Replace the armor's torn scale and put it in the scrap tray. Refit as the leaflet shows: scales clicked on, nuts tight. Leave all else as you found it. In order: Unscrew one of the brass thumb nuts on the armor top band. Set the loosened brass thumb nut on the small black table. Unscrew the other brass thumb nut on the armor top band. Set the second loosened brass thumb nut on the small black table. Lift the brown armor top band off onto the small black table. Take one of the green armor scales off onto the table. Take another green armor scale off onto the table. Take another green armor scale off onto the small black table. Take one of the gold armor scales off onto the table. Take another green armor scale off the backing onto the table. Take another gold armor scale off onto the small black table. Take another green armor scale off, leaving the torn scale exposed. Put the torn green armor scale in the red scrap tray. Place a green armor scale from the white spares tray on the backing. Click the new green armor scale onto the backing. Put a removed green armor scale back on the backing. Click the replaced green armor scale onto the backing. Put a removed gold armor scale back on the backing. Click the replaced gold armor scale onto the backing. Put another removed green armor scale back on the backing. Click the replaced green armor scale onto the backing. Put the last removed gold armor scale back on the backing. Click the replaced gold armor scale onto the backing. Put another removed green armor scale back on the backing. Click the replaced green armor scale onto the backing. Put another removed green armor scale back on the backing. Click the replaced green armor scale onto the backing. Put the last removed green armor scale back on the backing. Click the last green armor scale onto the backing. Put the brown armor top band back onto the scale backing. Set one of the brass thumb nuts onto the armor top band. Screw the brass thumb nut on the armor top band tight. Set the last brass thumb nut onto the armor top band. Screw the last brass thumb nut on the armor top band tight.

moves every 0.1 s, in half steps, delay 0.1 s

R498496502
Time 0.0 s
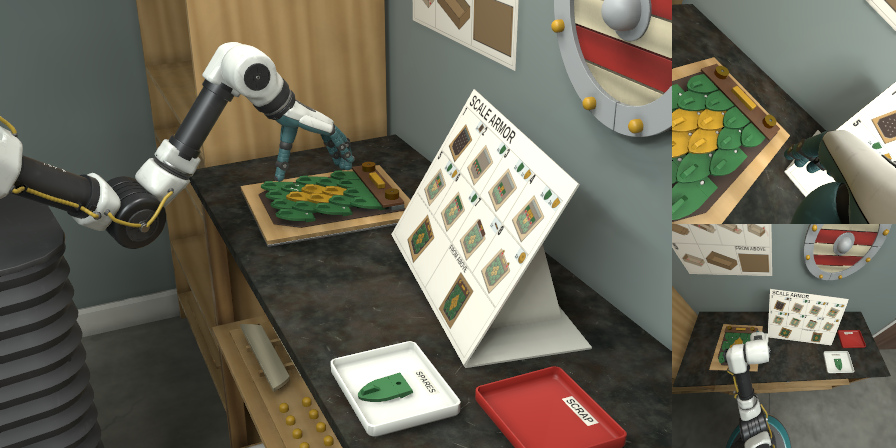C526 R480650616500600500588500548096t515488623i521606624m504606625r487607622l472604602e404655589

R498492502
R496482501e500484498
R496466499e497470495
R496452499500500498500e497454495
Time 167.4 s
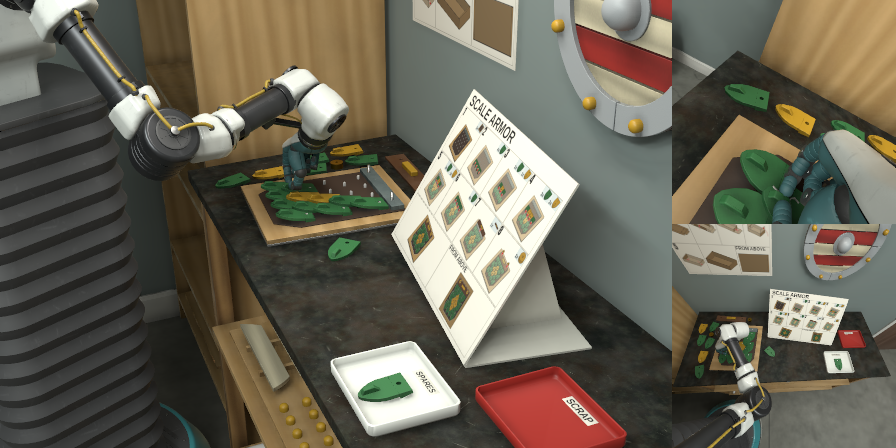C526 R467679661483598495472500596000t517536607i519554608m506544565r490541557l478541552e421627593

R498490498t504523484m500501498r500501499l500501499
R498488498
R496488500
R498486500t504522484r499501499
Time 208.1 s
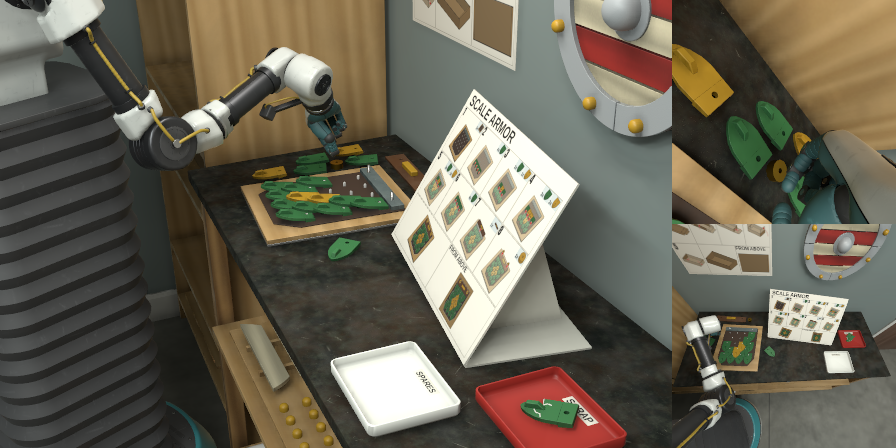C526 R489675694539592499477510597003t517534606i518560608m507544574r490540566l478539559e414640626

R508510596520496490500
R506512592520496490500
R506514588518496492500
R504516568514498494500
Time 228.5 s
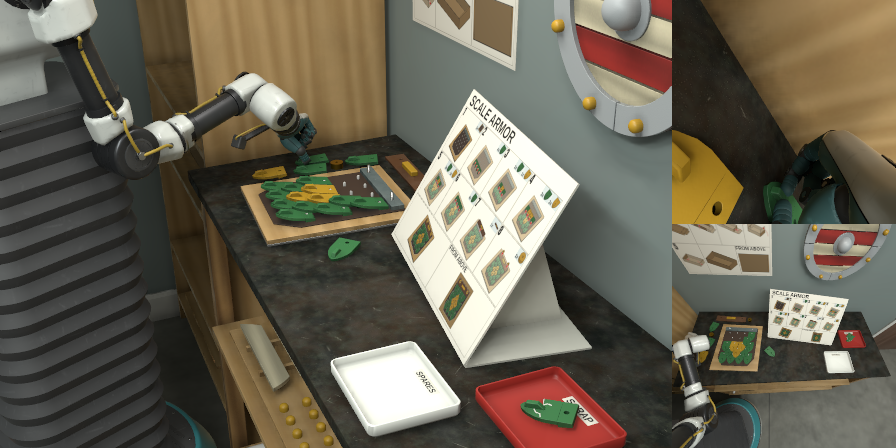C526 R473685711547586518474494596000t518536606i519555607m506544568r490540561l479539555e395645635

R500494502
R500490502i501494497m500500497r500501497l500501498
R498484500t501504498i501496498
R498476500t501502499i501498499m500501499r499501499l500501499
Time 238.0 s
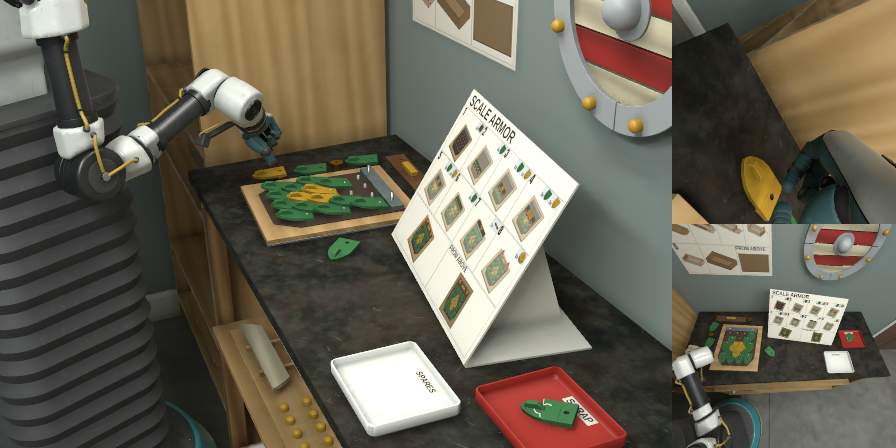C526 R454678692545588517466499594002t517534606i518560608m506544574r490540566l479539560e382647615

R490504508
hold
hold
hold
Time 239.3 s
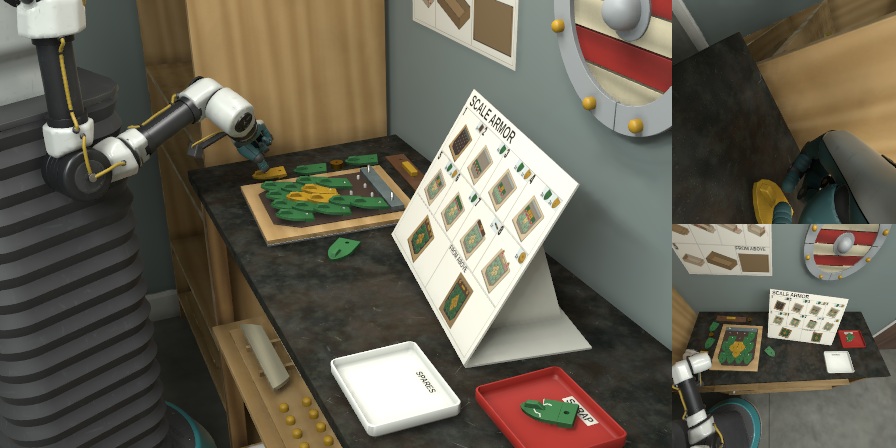C526 R451683695546586520465497594002t517534606i518560608m506544574r490540566l479539560e377647617

R498512502
R498508502
hold
hold
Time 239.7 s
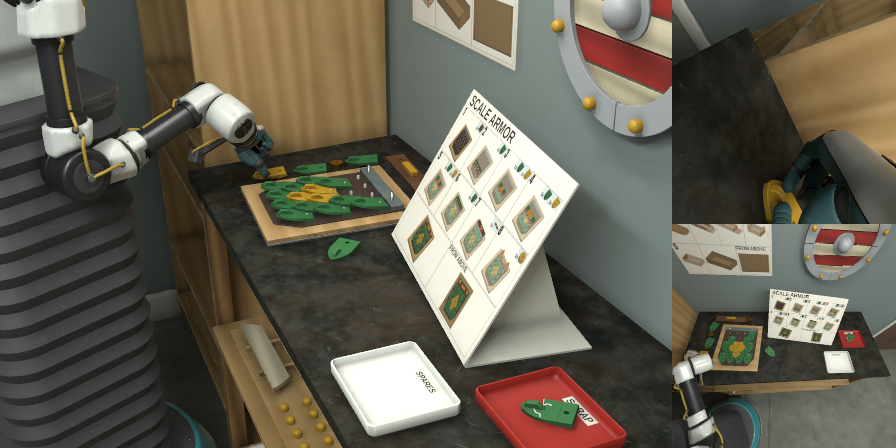C526 R451685695546586521465496594002t517534606i518560608m506544574r490540566l479539560e376647617

Rt500504500i500495500
hold
Rt500501500
Rt500498500i500497500
Rt501500499i501498499l500500499
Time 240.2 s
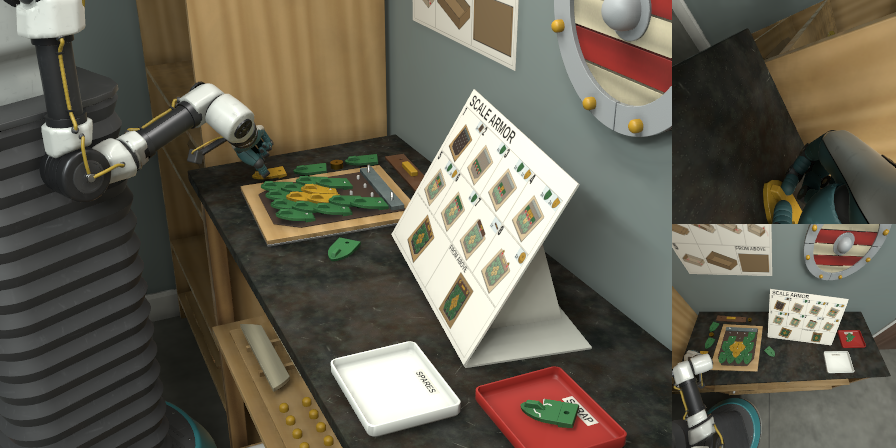C526 R451685695546586521465496594000t517536606i518557608m506544574r490540566l479539560e376647617

Rt501504498i501496498m500500497r500500498l500500498
Rt501506497i501495497r500500497l500500497
Rm500500497r500500497
Rt501506497m500500497r500500497l501500497
R500498500m500500497r500500497
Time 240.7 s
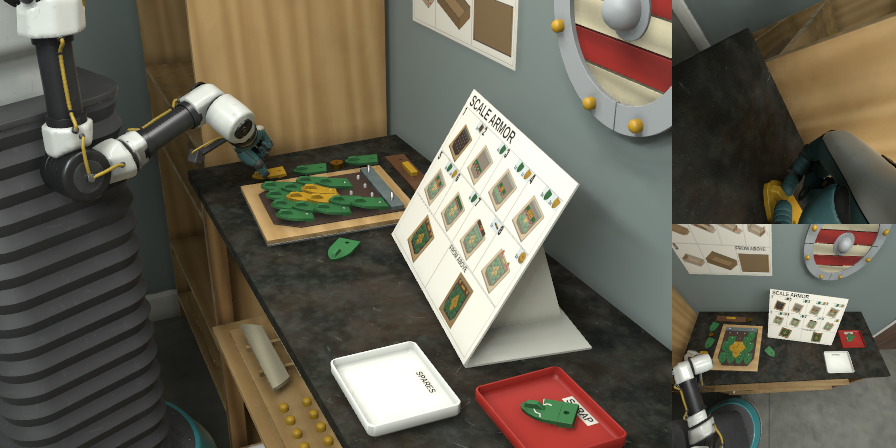C526 R451685695546586520465496594000t517536605i519555607m506544571r490540563l479539557e376647617

R500496500t501506498m500500497r500500497l501501498
R500494500m500500497r500500497l500500498
R498490502t500504498i500497499m500500497l500500498
R498484502t500502499i500499500m500500497r500501498l500500498
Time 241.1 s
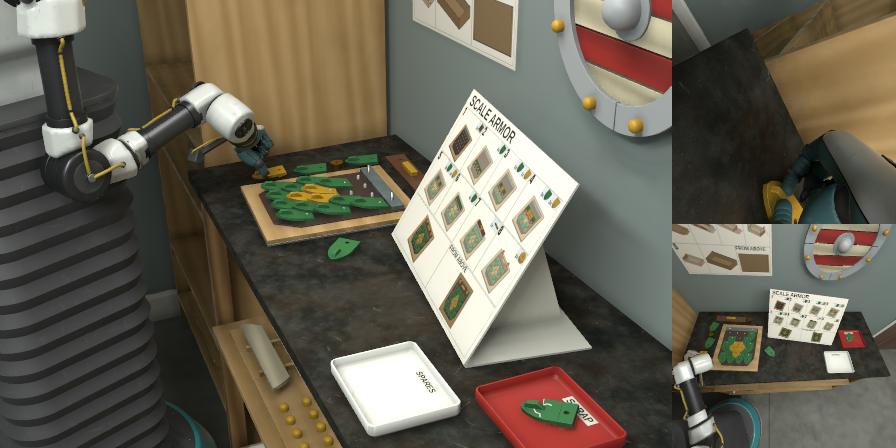C526 R451685694546586520465497594000t517537606i519555607m506544567r490540559l479540554e376647617

R498478502l500501499
R500470502m500501500r499502500l500501500
R500464502i500498499m500500501
R500464502
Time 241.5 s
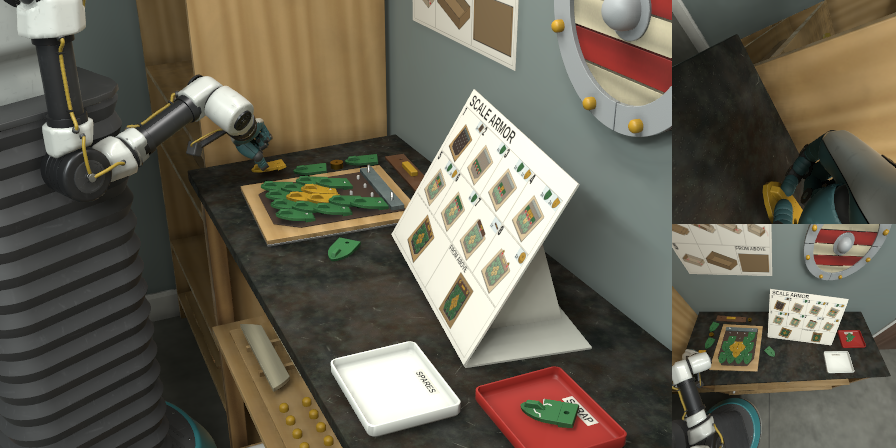C526 R451679695546586520465497594000t517537606i519555607m507544565r490542558l479541553e377647617

R498470502
R498482502
hold
R500496502
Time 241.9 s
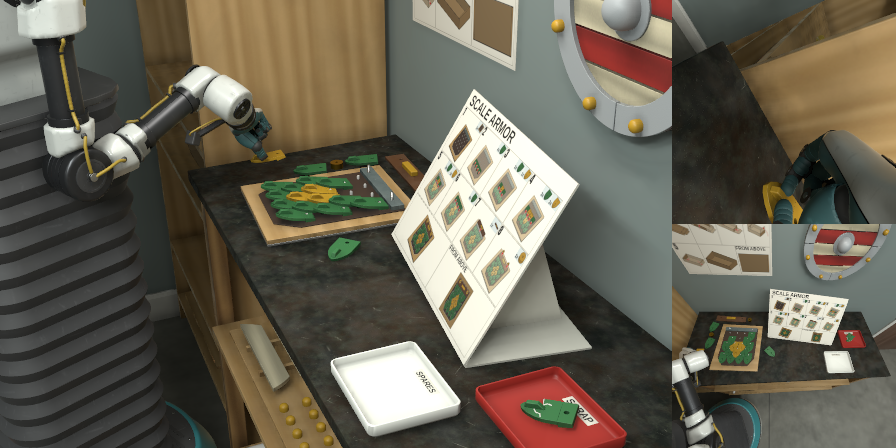C526 R451676695546586520465497594000t517537606i519555607m507544566r490542559l478541553e377647618

hold
hold
R518488484500500504500
R538478464498500506500
R562476440498502510500m500500501r500500501l500500501
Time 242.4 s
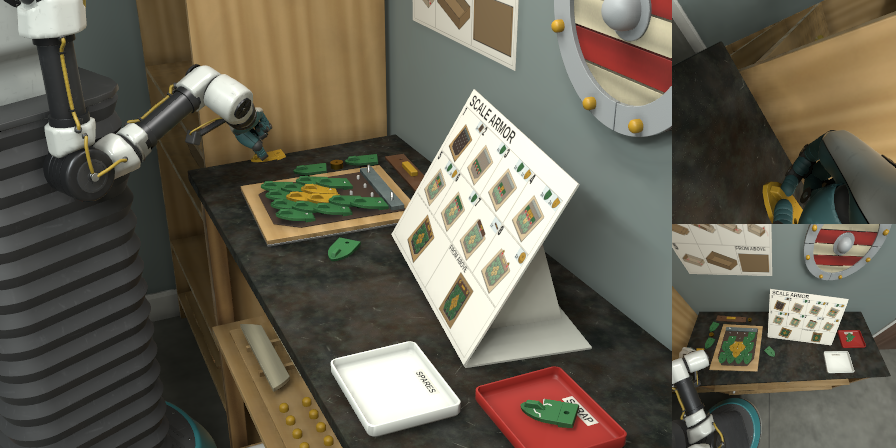C526 R453674692545587520465496594000t517537606i519555607m507544566r490542559l478541553e384647611

R572482428498502514500
R580486420496502516500
R580490422496502514500
R580492422498502514500
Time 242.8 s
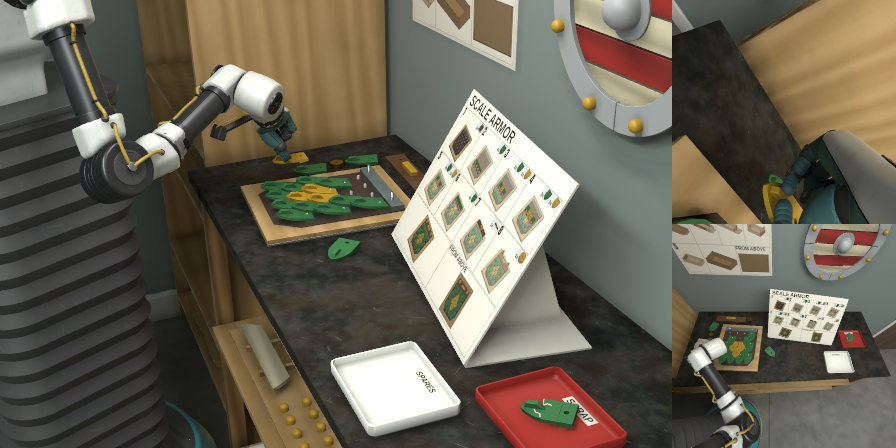C526 R468671677537591518467495594000t517537606i519555607m507544567r490542559l478541554e409633588

R580492422498502514500
R578496424496502514500
R574500428496502514500
R554516450
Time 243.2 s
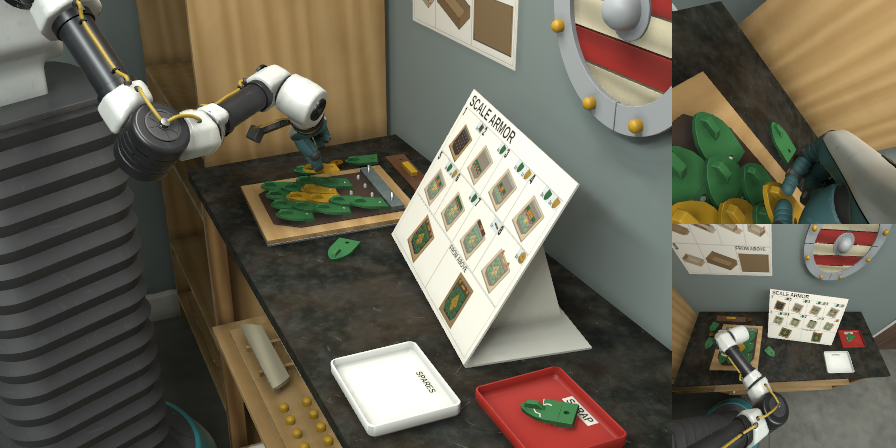C526 R482671663529595516468494595000t517537606i519555607m507544567r490542560l478541554e422619578

R528528474500500504500
R506528492500500502500
R500512498
hold
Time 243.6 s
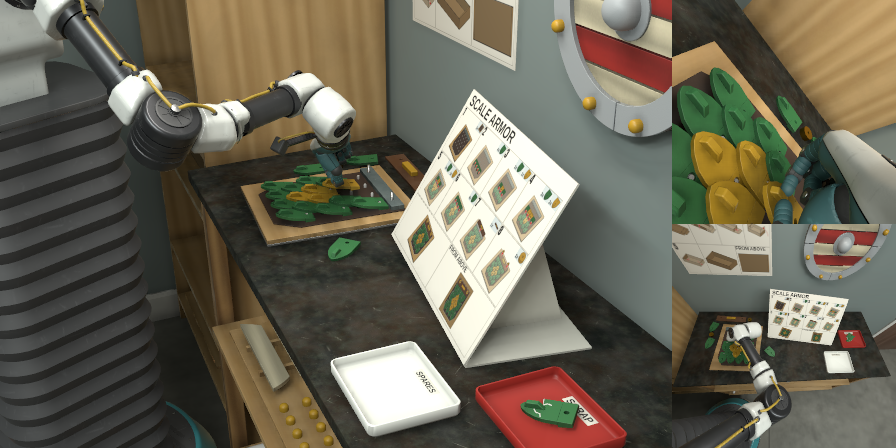C526 R489676656524596515469493595000t517537606i519555607m507544567r490542560l478541554e425617579

R498498502
hold
hold
R496500500
R494502500
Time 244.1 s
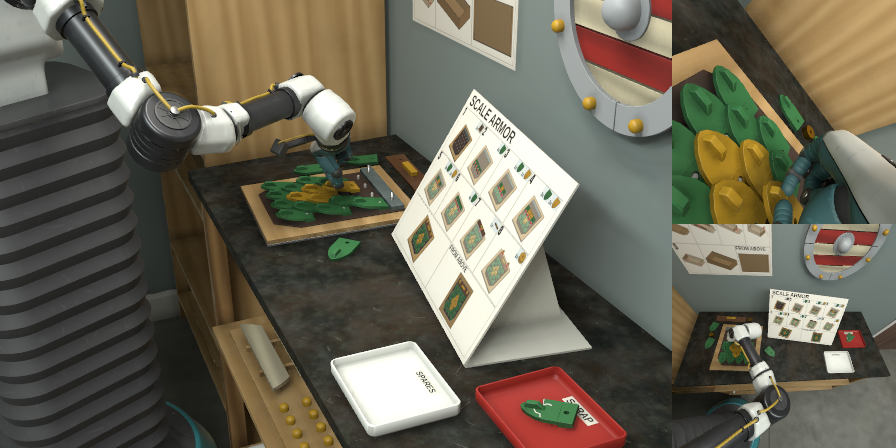C526 R489676656524596515469493595000t517536606i519556607m507544567r490542560l478541554e425617579

R494502500
R496502500
R498502502
R500502502
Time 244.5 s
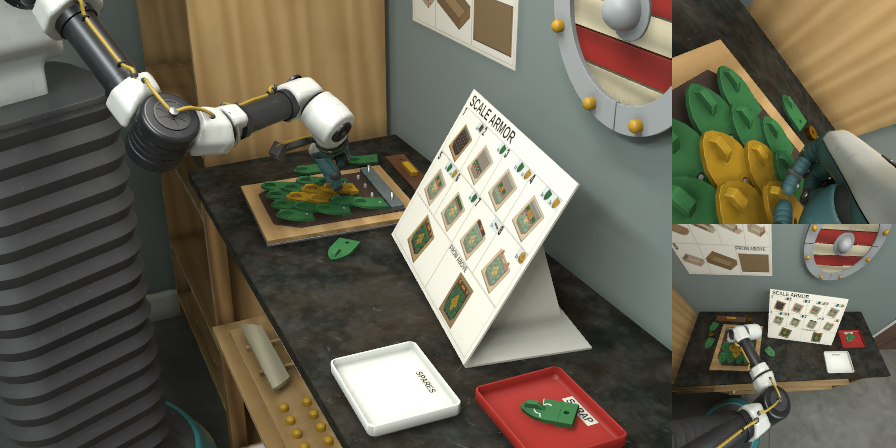C526 R489678655524596515469493595000t517536606i519556607m507544567r490542560l478541554e425617579

R500500502
R498500502
R498500502
R500500500
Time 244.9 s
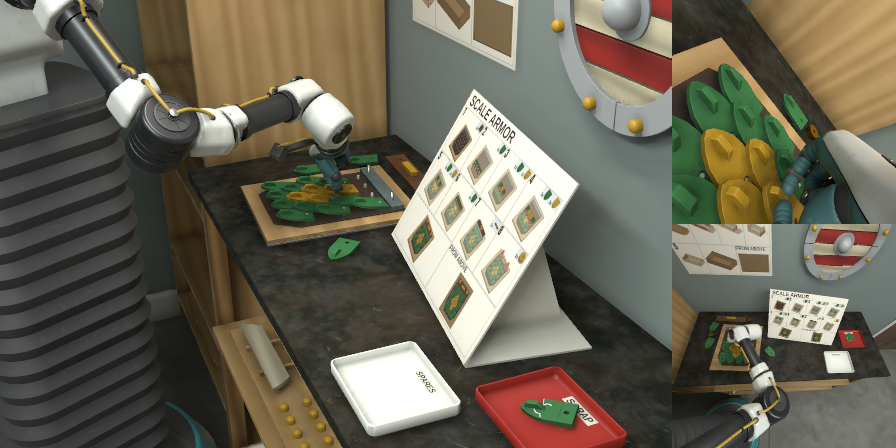C526 R489678655524596515469493595000t517536606i519556607m507544567r490542560l478541554e425618579

R498500502
R496500502
hold
R498498502
